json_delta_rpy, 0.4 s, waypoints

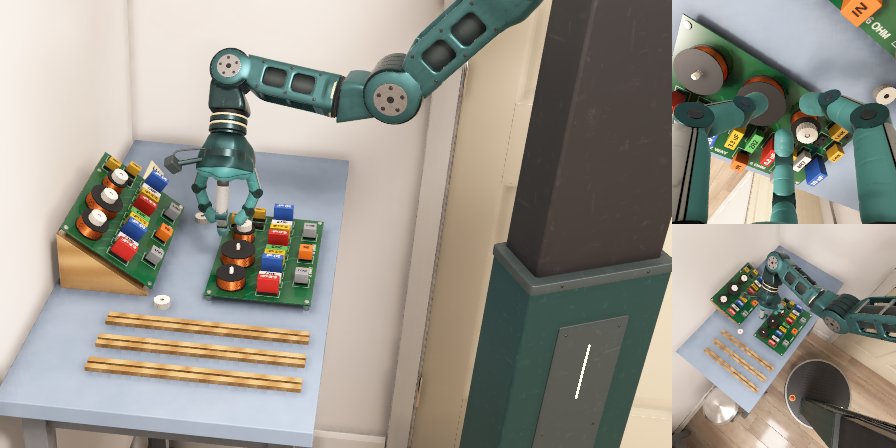R 283 410 81, 0 1 -100, 93 -38 0, 33, tips 0 -25 152, 21 12 152, -22 12 153. Base. Camera -1089 795 949, 79 -33 -52, -35 -93 7

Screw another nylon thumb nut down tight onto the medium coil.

{"arm": {"position": {"x": -15.6, "y": 21.3, "z": -0.7}, "rotation": {"roll": 0.0, "pitch": 0.0, "yaw": 40.9}, "thumb": {"thumb_x": 0.0, "thumb_y": 0.4, "thumb_z": 0.7}, "index": {"index_x": 0.1, "index_y": 0.5, "index_z": -0.2}, "middle": {"middle_x": 0.2, "middle_y": 0.3, "middle_z": -0.7}}}
